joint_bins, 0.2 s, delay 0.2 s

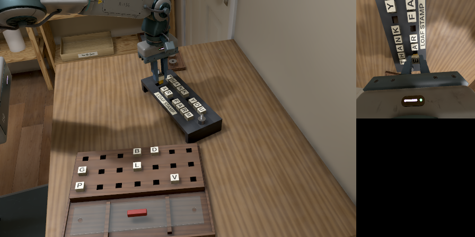R joints -140 -60 -121 85 -54 66 106, 643 -66 97, 0 0 -100, -98 -22 0, 19. Torso joints 557. Camera 449 -896 697, 21 70 -68, 95 -31 -2

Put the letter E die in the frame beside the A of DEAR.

127 124 125 128 125 124 130 21 128
